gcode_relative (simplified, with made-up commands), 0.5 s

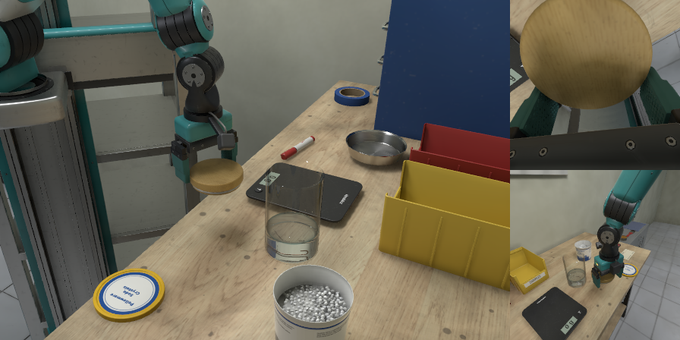R 415 226 133, 0 0 -100, 36 -93 0, 92. Camera 1196 86 577, -83 25 -50, 29 96 0

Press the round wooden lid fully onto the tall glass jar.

G91 G1 X42.7 Y61.9 Z68.4 A0.0 B0.0 C-15.5 S83.8
